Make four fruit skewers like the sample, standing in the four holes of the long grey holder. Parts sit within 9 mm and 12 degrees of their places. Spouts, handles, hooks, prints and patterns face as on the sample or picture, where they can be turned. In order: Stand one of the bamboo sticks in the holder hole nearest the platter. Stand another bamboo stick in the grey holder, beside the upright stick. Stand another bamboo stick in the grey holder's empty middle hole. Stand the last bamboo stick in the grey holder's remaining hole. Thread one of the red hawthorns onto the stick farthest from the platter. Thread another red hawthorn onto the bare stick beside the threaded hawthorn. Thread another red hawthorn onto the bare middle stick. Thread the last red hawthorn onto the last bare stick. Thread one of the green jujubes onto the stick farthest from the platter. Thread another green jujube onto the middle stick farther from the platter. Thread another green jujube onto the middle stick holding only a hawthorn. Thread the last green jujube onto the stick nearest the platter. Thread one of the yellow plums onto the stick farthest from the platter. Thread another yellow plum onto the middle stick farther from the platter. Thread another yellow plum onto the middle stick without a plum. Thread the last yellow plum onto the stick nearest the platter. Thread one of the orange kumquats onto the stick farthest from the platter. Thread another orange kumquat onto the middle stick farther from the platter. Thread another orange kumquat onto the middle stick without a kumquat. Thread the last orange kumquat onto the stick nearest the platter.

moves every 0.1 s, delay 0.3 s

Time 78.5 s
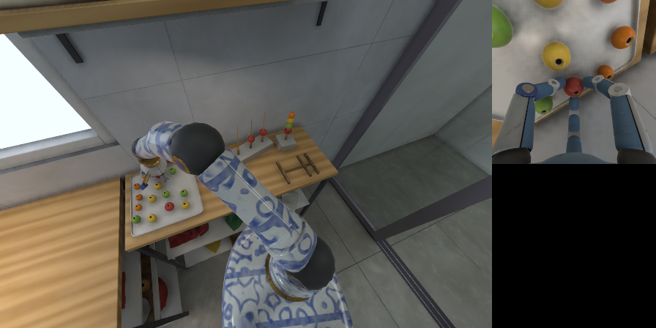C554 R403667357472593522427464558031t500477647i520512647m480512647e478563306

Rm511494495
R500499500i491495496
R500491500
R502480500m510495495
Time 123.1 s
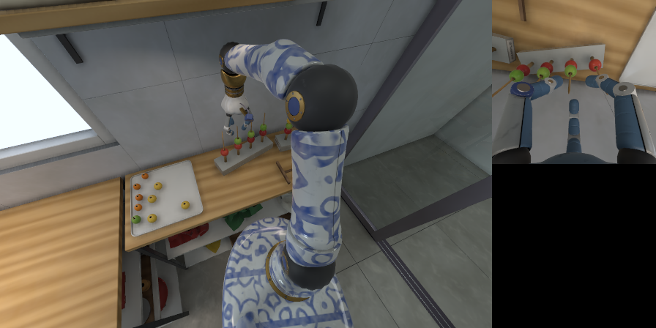C554 R488618380498600502400498499046t500470646i526515646m472516646e526539308

R460497463497507499500
R460500465498509499500
R460504467498511499500
R458509469498512500500
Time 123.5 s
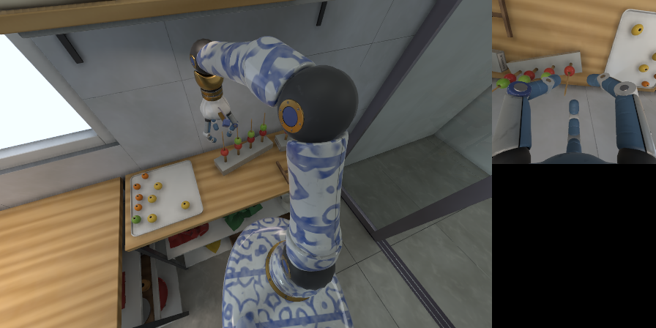C554 R473613364501600499400501505048t500468646i528516647m472516646e522537301

R458515472499513501500
R459520475499515501500
R460526478500516501500
R461529480501515502500
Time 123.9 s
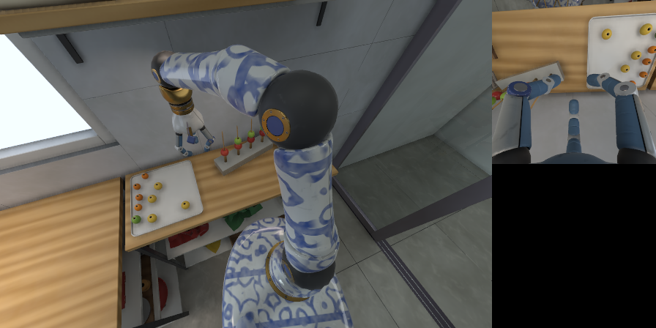C554 R455615349502600496402503521048t500468646i528516647m472516646e515537299

R462531480502513503500
R463532481502511503500
R463533479502510503500
R464531478503509503500
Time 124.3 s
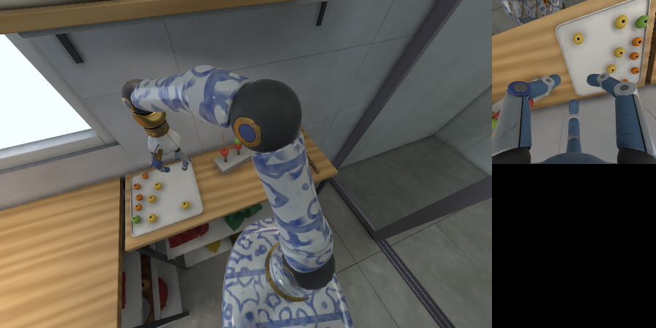C554 R438626339501600496410503543048t500468646i528516647m472516646e505541301

R464530475503507503500
R464528474503505503500
R464526472504504503500
R464524470504503503500
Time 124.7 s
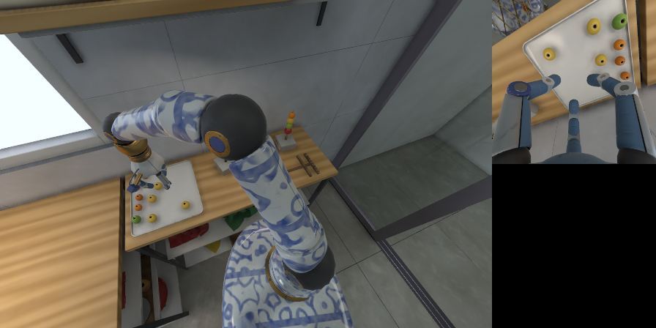C554 R422640329498600499418498557048t500468646i528516647m472516646e494547301

R466521470503502503500
R469518472502501503500
R478514479502500502500
R487511487
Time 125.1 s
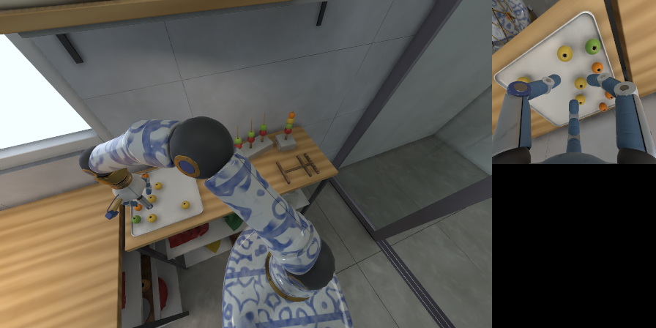C554 R406652316495600504422493562048t500468646i528516647m472516646e482554297

R494507495
hold
R501500500
hold
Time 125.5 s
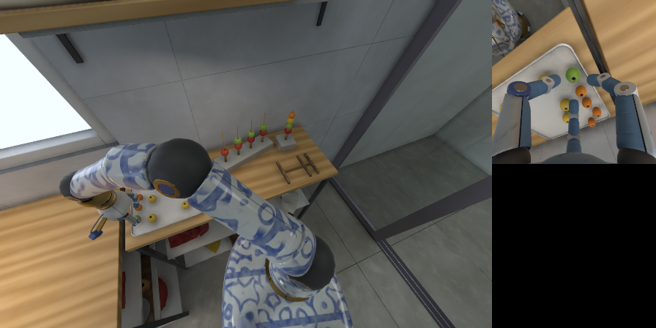C554 R396659307493599507422490562048t500468646i528516647m472516646e474560293

R500500500t500502500i497499500m502499500
R500506500t500505500i495498500m504498500
R501512500i495498500
R502515500t500504500i495497500m504498500
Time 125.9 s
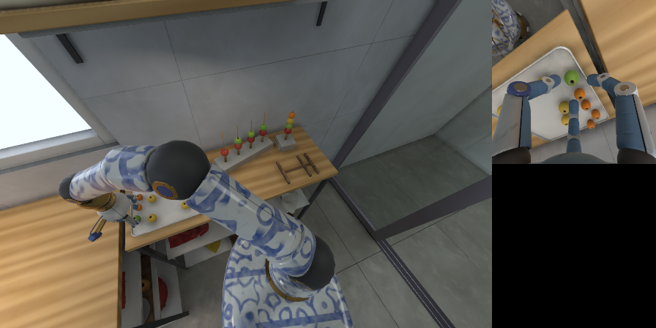C554 R396660307492599507422490562048t500468646i528516647m472516646e473561293

R502514500t500504500i496497500m504498500
R501511499t500504500i496497500m504498500
R501507499t500504500i495497500m504498500
R500503500t500504500i495497500m504498500
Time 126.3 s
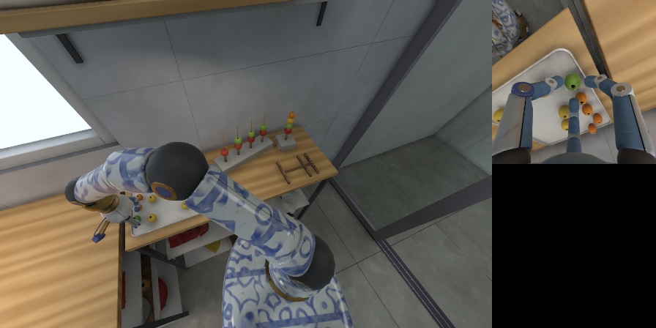C554 R396664307493599507422490562038t500473646i523513647m476514646e472562293

Rt500504500i495497500m504498500
Rt500499500i499499499m500499500
Rt500503499i495497497m504497498
Rt500507497i491495495m509495496
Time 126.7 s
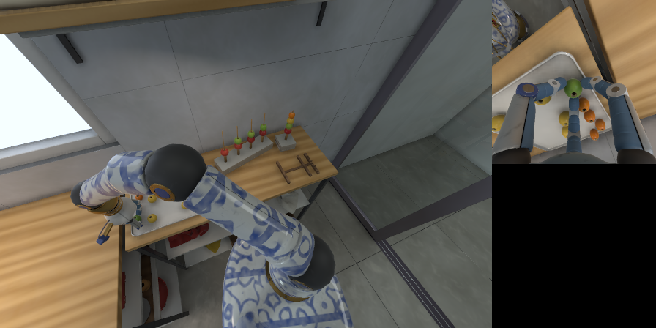C554 R396667306492599507422490562028t500478646i518510647m480512646e471564293

Rt500508497i490495496m510495496
R501498500
R501491500
R502483502
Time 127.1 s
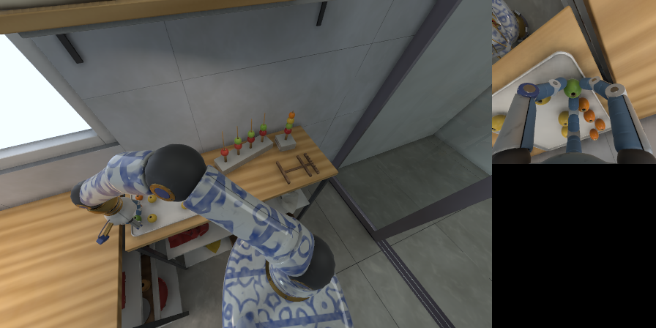C554 R396667306492599507422490562025t500479646i516509646m481510646e471564293

R511476511500499500500
R521472521500498500500
R528471527499498499500
R531471530499497499500
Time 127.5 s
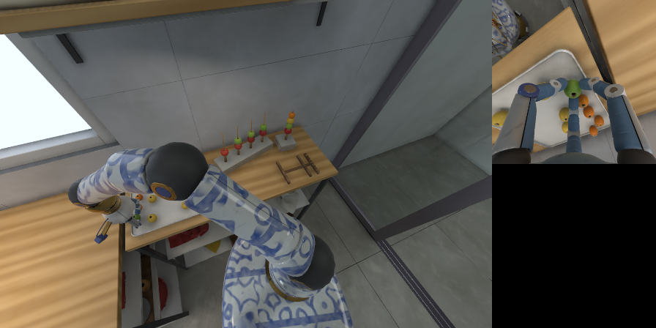C554 R397664307492599507422490562024t500480646i516509646m481510646e473562293

R533471531500497499500
R533471531500498499500
R534472532500498499500
R534474532500498499500
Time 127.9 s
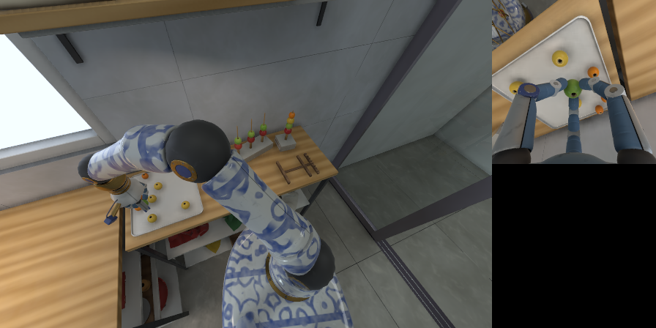C554 R407651318492599506420490559024t500480646i516509646m481510646e484552297

R534474531500498499500
R535474531500498499500
R535474531500498499500
R536475531500497499500
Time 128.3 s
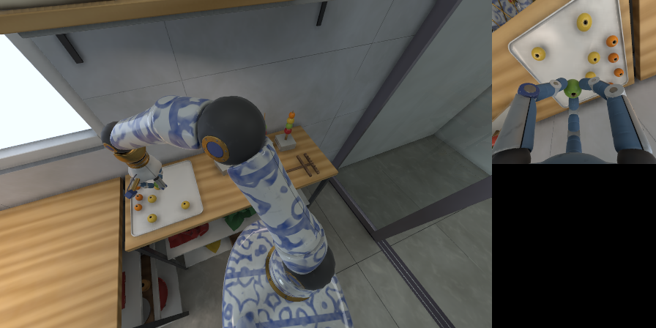C554 R422639332492599506418490557024t500480646i516509646m481510646e496545299

R536477531500497499500
R538478531500497500500
R538478530500497500500
R538479530500497499500
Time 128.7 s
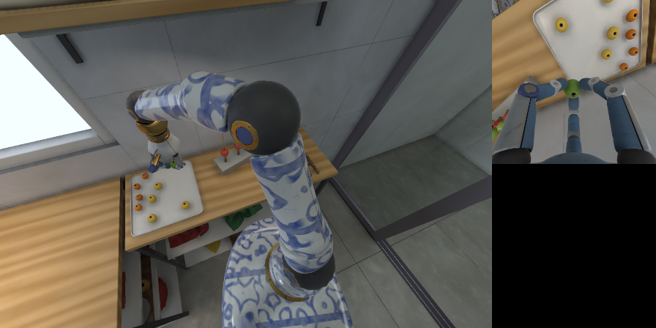C554 R437628345492600506416491553024t500480646i516509646m481510646e507540300

R539480530500496500500
R540482530500495500500
R539484527500495500500
R536487525500495500500
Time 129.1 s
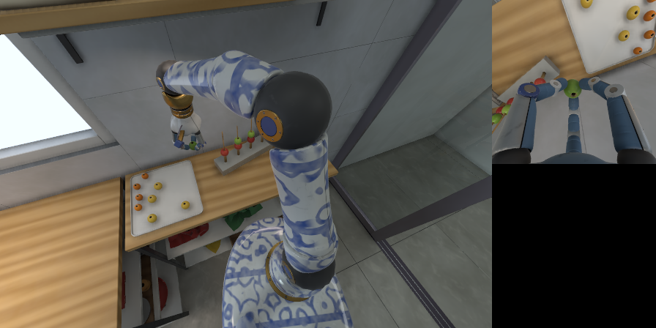C554 R453618359492600505413490549024t500480646i516509646m481510646e515538300

R529490519500496500500
R520493513500497500500
R510497506
Rm510496496
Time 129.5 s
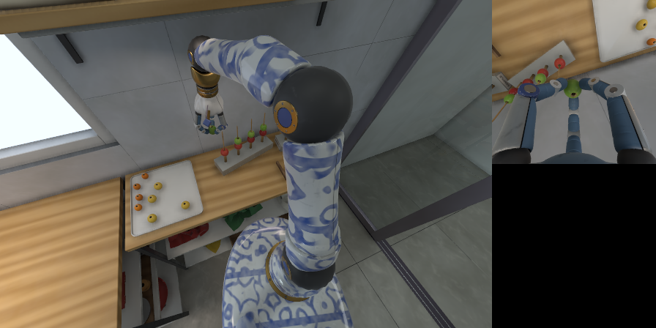C554 R470611371491599505410490542024t500480646i516509646m481510646e521537302

hold
hold
R501505501501500499500
R502511502
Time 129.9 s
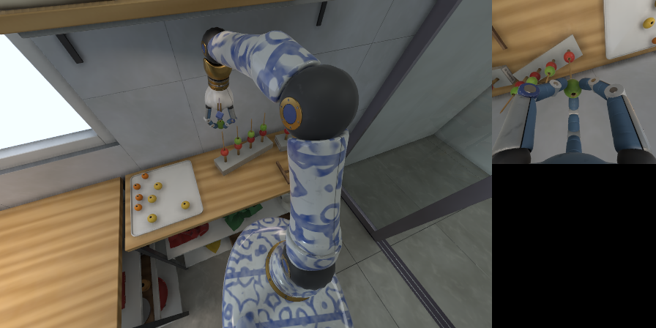C554 R475610375490599504409489540024t500480646i516509646m481510646e523537303

R501514501501500499500
R501515500
R500516499501500500500
R500519498
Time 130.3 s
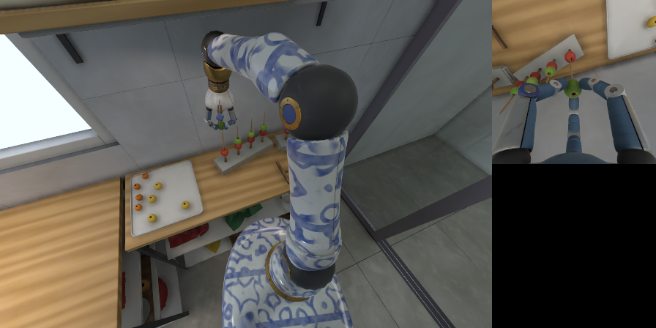C554 R476612376491599505409490540024t500480646i516509647m481511646e523537303

R500525496
R499530495
R499532495
R499532496
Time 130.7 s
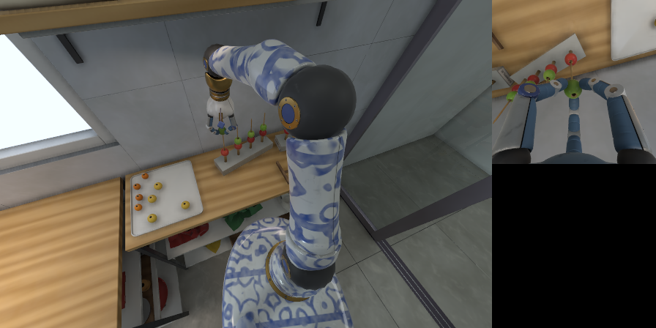C554 R476619375492599506409490540024t500480646i516509647m481511646e523538303

R500531497
R500528498
R500522499
R500515500
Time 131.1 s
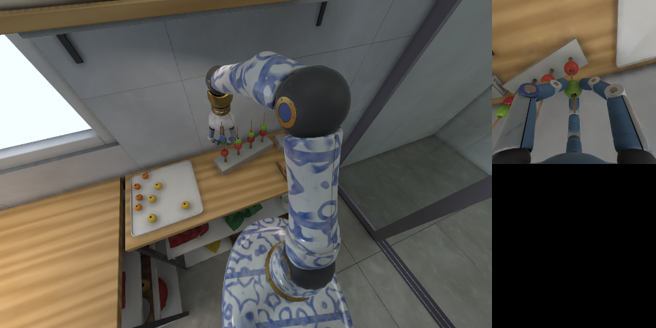C554 R475631373492599506409490540024t500480646i516509646m481511646e522539305

R500509500
hold
hold
R500502500t500503499i496498498m505498498
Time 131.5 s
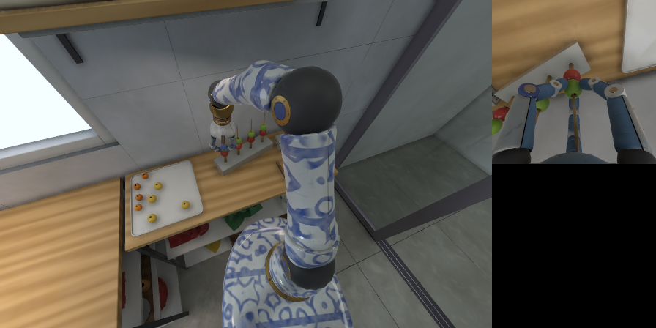C554 R475640373492599506409490540024t500480646i516509646m481511646e521540308

R500499500t500499500i499500500m500500501
R500491500i501500500m499500500
R500481500t500498500i501501500m499501500
R500466499t500498500i502501500m499501499
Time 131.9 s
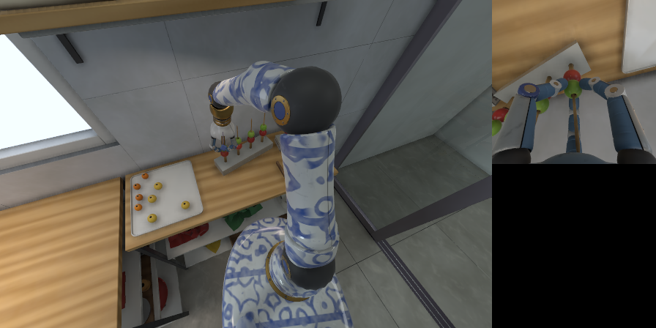C554 R475640373492599506409490540024t500480646i516509646m481511646e521540308

R499457498t500496500i505503500m497502500
R495460492499501500500t500490500i510506500m492505500
R488471483499502500500t500490500i510506500m492504500
R478488471500503500500
